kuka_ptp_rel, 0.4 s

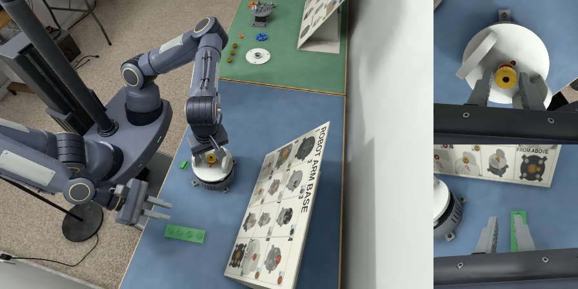R joints -37 -2 -46 134 88 8 57, 445 -218 137, 74 27 -62, 35 -94 0, 22. L joints 5 58 65 83 -62 92 -155, 471 -1 114, 0 0 -100, -66 -75 0, 37. Torso joints 468. Base. Camera 728 -330 813, -31 45 -84, 89 45 -9

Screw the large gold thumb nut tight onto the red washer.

R: PTP_REL {A1 0.00, A2 0.01, A3 -0.01, A4 0.01, A5 0.12, A6 0.02, A7 -0.13}
L: PTP_REL {A1 -2.02, A2 -3.54, A3 -5.96, A4 0.20, A5 4.51, A6 -3.82, A7 39.01}
